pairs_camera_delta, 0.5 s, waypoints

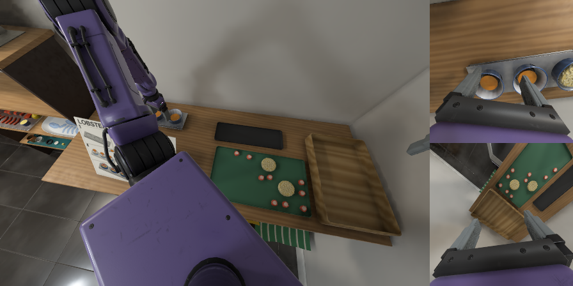R 419 42 252, 0 50 87, -66 -65 37, 94. L -290 -153 773, 0 50 87, -86 -43 25, 84. Base. Head 49 60. Camera 1517, 0 -50 -87

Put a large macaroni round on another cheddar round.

R: position x=+1 y=+1 z=+0 | L: position x=+177 y=+68 z=-39 | base forward=+0 left=+0 turn_left=+0.0 | head pan=-0.2 tilt=+0.0
